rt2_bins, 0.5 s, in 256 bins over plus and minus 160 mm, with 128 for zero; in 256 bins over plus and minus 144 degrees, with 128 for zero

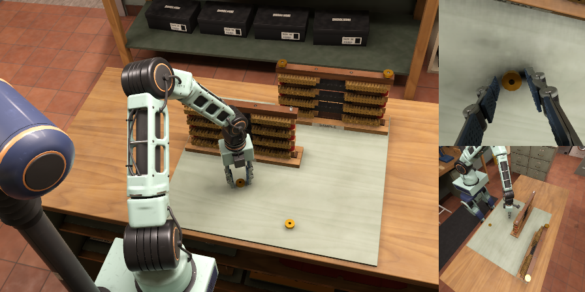R 477 -54 856, 0 0 -100, 45 -89 0, 43. Base. Camera -403 -382 2131, 60 26 -76, 27 -96 -11

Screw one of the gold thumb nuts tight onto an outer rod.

0 128 128 127 128 128 128 247 128 128 128
